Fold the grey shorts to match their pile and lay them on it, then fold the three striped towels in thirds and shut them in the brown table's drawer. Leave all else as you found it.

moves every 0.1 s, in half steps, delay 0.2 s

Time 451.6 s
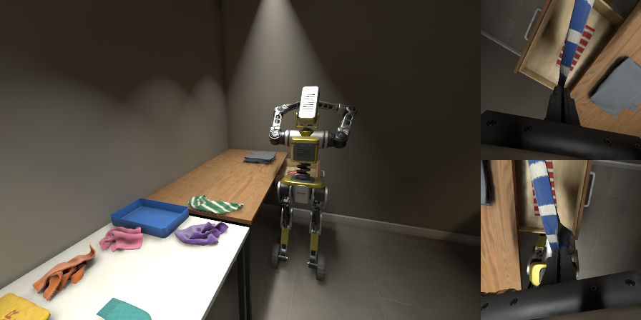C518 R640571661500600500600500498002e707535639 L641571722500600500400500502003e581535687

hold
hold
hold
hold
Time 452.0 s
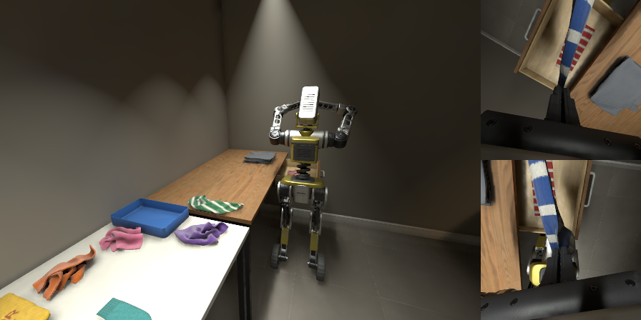C518 R640571661500600500600500498002e706535639 L641571722500600500400500502003e581535687

R501508504500502500500 L511508501500502500500
R502518508500506500500 L524518504500506500500
R505530511500510500500 L538530508500510500500
R506538513500512500500 L544538511500512500500
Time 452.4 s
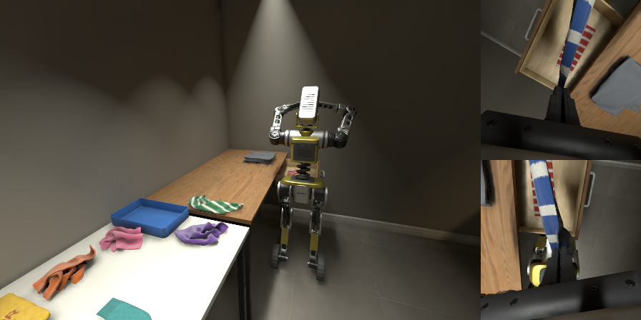C518 R640572661500600500600500497002e707535639 L642572722500600500400500503003e581535687

R504542515500514500500 L544542509502514499500
R504544513500514500500 L541544507502514499500
R503546512500514500500 L535546507500512500500
R505546509500512500500 L531546508500512500500
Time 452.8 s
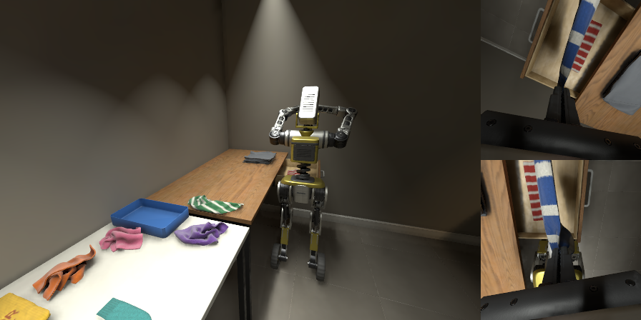C518 R641581664500600500599500488002e708538641 L652581724500600500401500513003e590541688

R505546509500512500500e507512502 L527546507502514499500
R502546506500514500500 L520546505502514499500
R499548504500514500500 L513548503499512498500
R499550502500512500500 L509550502499512498500
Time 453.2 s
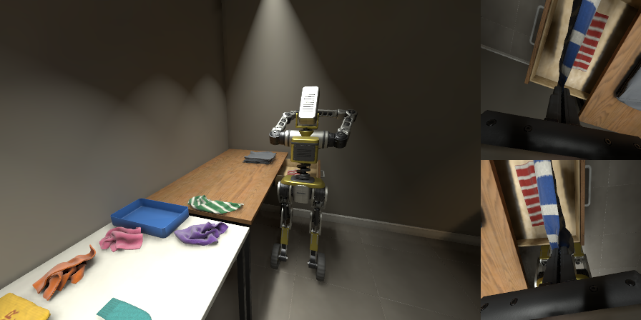C518 R642591666500600500598500478002e710542642 L658591725500600500403500522003e597547688

R501552502 L502552501
R498552501 L498552501
R496554501 L496554501
R496556501 L495556504
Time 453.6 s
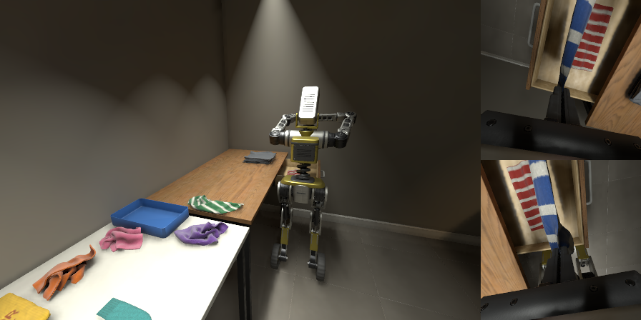C518 R642602667500600500596500472002e710546644 L660602725501600500404501529003e597552690

R494554502e497518511 L492554502
R488552503 L490552503
R479548506 L481548507
R472546510 L472546510
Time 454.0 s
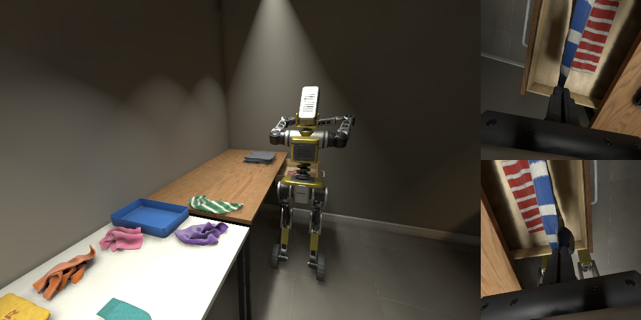C518 R640616667500600500596500472002e709552648 L658616726501600500404500528003e593557694

R466542512 L464542512
R462536513 L462536513
R460534513 L460534513
R458534514 L458534514
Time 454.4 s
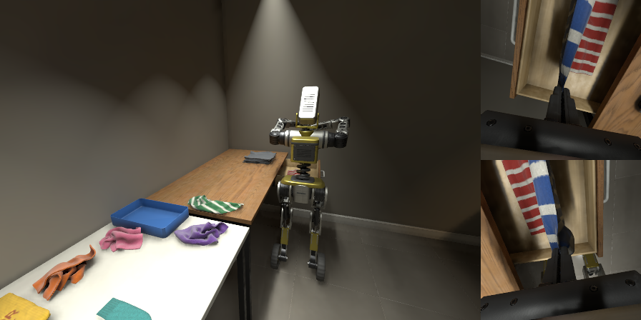C518 R633625670500600500596499472002e702557654 L651625728501600500404501528003e586560697

R458534514 L458534514
R458534512 L458534512e469504509
R458534514 L458534512
R460534513 L460534513
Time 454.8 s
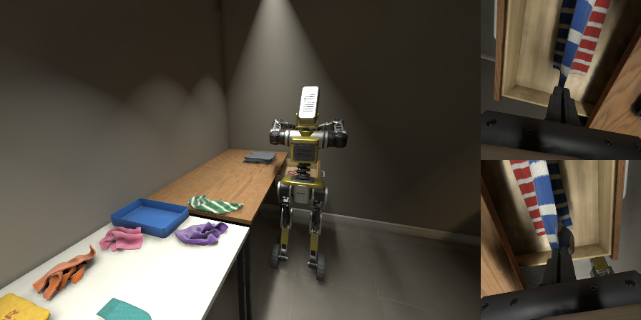C518 R624633673500600500596499472002e693562659 L642633731501600500404500528003e578562700

R460536513 L460536513
R460536513 L460536513
R462536513 L460536513
R462536513 L460536513
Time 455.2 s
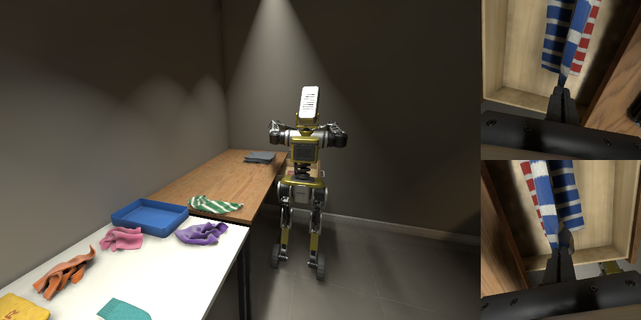C518 R615641676500600500596499472002e683567662 L633641734501600500404501528003e572565701

R460536513 L462536513
R461534511 L464536512
R469528509 L470530510
R479520508 L477520508
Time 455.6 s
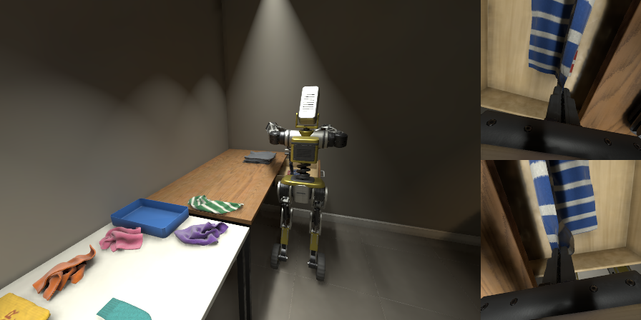C518 R607649679500600500596499472002e674573664 L624649737501600500404501528003e566569702

R490510503 L488510503
R496504501
R500500500
hold
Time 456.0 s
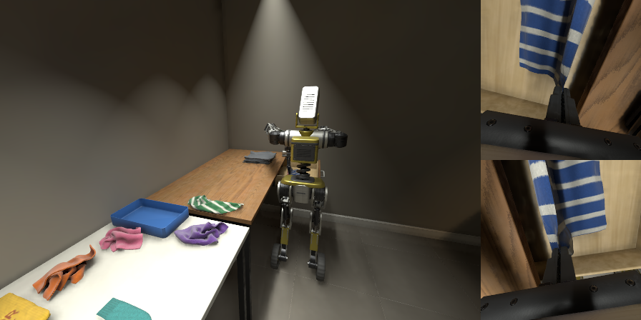C518 R604651680500600500596500472002e671575664 L621652738501600500404501528003e564570702

hold
hold
hold
hold
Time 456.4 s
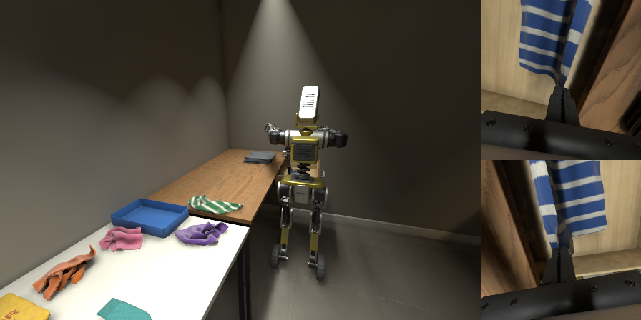C518 R604651680500600500596500472002e671575664 L621652738501600500404501528003e564570702

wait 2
R496504501 L496504501
R492506502 L493506504
R488510503 L487512506
R485514504501502502500 L485514504501500502500
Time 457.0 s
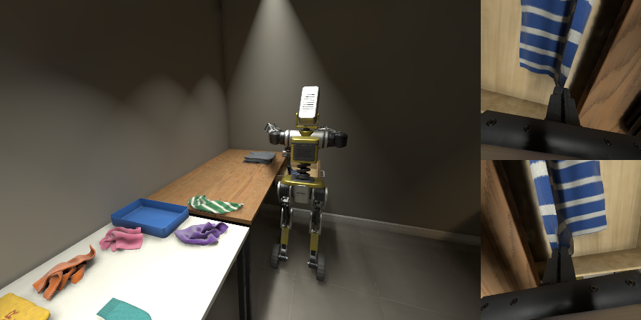C518 R604652680500600500596500472002e671575664 L621652738501600500404501528003e564571702

R483514505 L483516505
R485514506 L485514506
R489512505 L487512506
R490508503 L490510503
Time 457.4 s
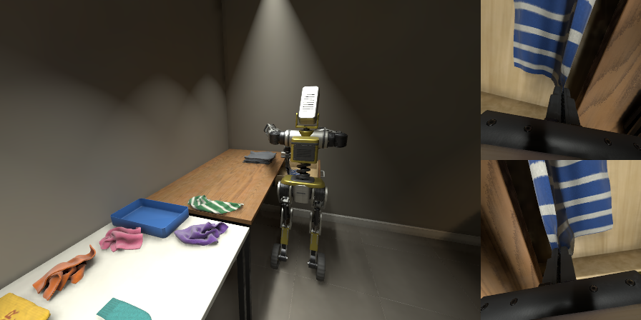C518 R600655681499600500596501471002e667578664 L618655739500600500404500528003e563572702

L494504502
hold
hold
hold
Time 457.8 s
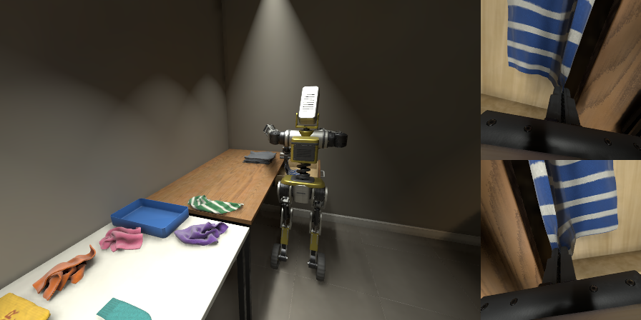C518 R599656681499600500596501471002e665579664 L616657740500600500404500528003e562573702

R508504498501500502500 L506502498501500502500
R515506496502498506500 L513506496504500505500
R525510491502498508500 L521510492507498509500
R532514489503496510500 L526510491509498510500
R534516488504496513500 L530512490511498509500
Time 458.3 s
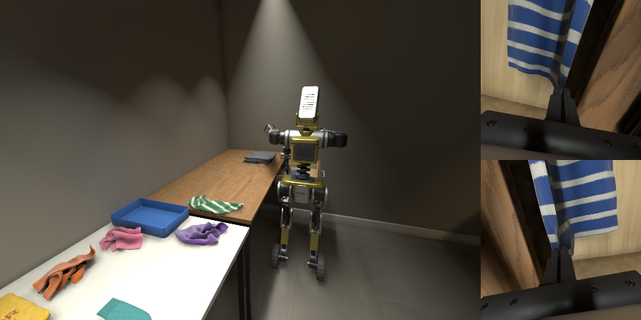C518 R600657681498600501596503472002e668579664 L617657740498600501404498528003e564573702

R534516488502498514500e555502495 L530514490511498509500
R534516488502498514500e556498493 L528516490509500510500
R533516491504498515500e558504490 L528516490509500510500e546504495
R532516489504498515500e555514487 L530518490511500509500
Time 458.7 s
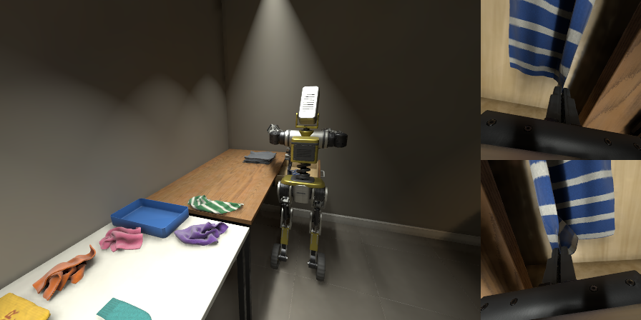C518 R607660678489599503596512474002e680579664 L623660737491599509404489526003e572573702

R532518489504498513500e554512485 L531518491511500509500
R532522489502498514500 L526522491510500512500e543526492
R530522490502500516500e530510488 L526522491510500512500e540532489
R530522490504500515500e550520478 L526522491510500512500e542530486
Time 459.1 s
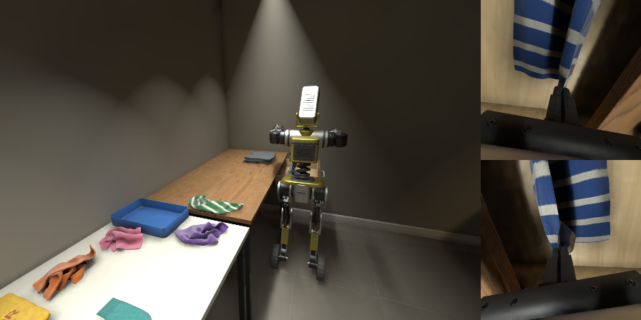C518 R616665676476597506594524477002e695582660 L631664735482597517406478525003e584576700

R528524490504498515500 L525524491510500512500
R528526490502498514500 L525526491510500512500
R527526493504498513500 L525524493510502512500
R525528491504500515500 L523528492510502512500e541544476
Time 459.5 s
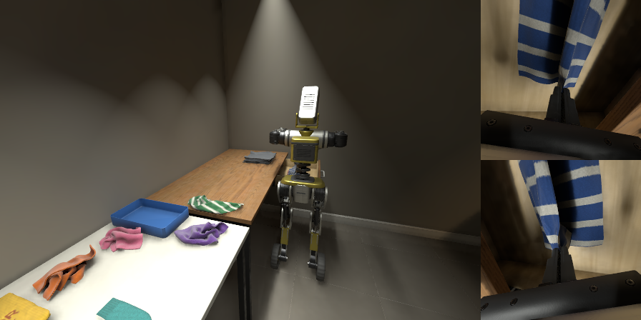C518 R622670674465593508591536478002e705587654 L636670733474593524408468522003e594583696

R525528493502500514500 L521528492507500511500
R519522495501498512500 L517524495507500509500
R513516496502498508500 L512516499
R508510498501500504500 L506510498503502503500
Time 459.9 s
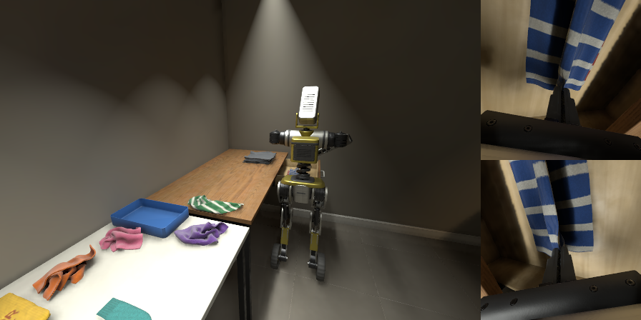C518 R627675672457589510587545479002e712591650 L641675731467590529411460521003e601590692

hold
L499500498500500500500
hold
L500500500
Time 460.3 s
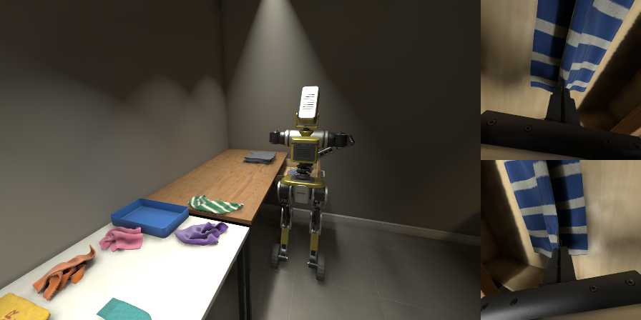C518 R629677671453588511585548480002e714592647 L642677731464588532412457521003e604593689

R500500500
R502502499501500502500 L504504499e503514497
R506506498 L508506498501500502500e506522490
R510510497501502504500 L510510497501500504500e516524483
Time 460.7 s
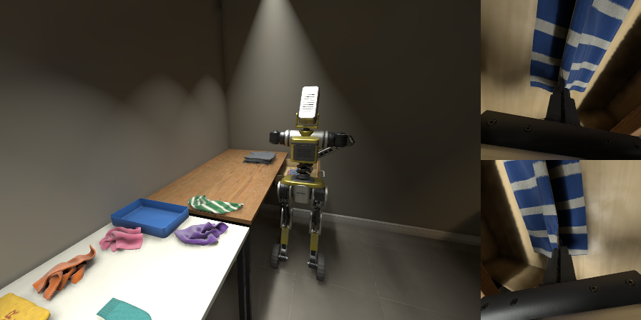C518 R629677671453588511585548480002e714592647 L642677731465588531412457521003e604593689

R509512495502502506500 L513512496501502504500e525526479
R511514495 L515514496501502504500
R512514497501500504500 L513514496501500504500
R510510497501502504500 L512510497501500504500
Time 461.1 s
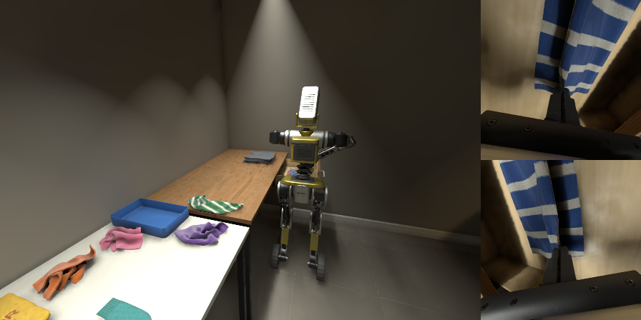C518 R630679671451586512584551480002e716594645 L645679730463587531413456521003e607598686

R507508496501502504500 L508508498
L504504499
hold
hold
